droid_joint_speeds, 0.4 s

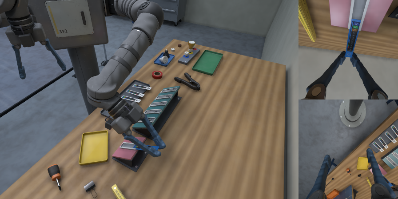R joints 100 37 -78 120 -119 126 -145, 399 -115 247, 0 0 -100, -11 99 0, 124. L joints 98 13 -121 70 -152 93 -98, 764 216 124, 57 54 -62, -68 73 1, 16. Camera 1058 95 623, -71 22 -67, 29 96 1

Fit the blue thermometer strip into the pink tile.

[0.00, 0.00, 0.00, 0.00, 0.00, 0.00, 0.00, 0.00, 0.02, -0.08, -0.12, 0.17, 0.02, 0.06, 0.21, 0.90]
